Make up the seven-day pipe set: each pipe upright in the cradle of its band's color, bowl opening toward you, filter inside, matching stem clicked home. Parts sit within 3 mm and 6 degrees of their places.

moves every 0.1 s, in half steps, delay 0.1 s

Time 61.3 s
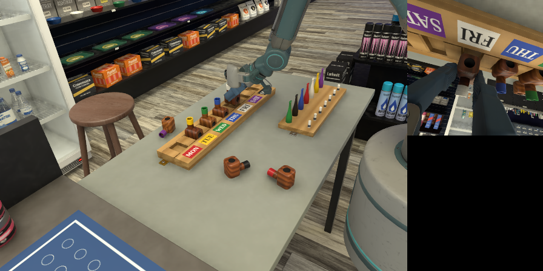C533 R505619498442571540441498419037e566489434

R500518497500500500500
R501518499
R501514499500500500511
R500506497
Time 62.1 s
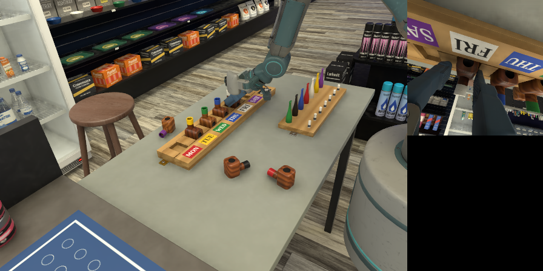C533 R505624497442571540441498419048e564493436

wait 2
R503484497
R505466491500500500507
R507442484503498497500
R505430480505494491500
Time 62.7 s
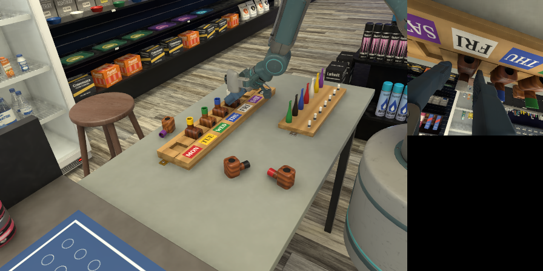C533 R505621497442571540441498419048e565491435

R498438482509488484500
R492460482512482476500
R485474483515478473500
R480478481515476473500
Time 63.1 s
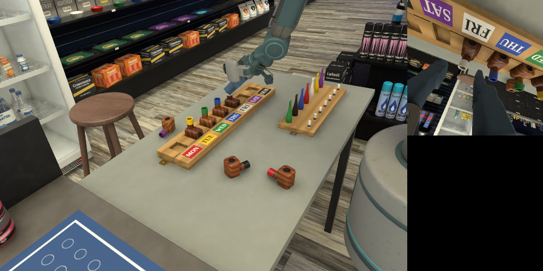C533 R505610493447574541449510415055e568481426

R477482481515476473500
R475488480515476473500
R472494480512478473500
R472496480512478473500
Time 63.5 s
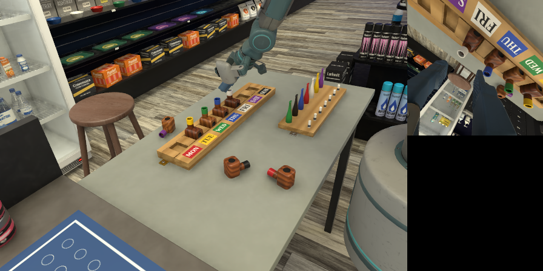C533 R500606490455580541468528409055e564478420

R473498482512476473500
R474502481512476473500
R473504482512478473500
R473504482512478473500
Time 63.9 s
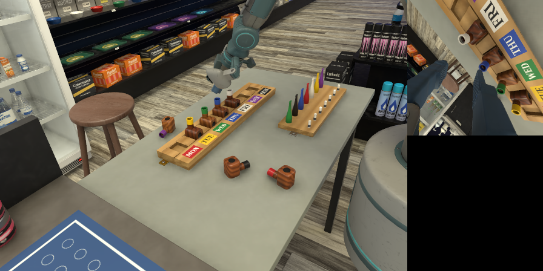C533 R494606487465585541491540409055e559479416

R473504482510476471500
R473502482510476471500
R473502482510478471500
R471502484510478471500
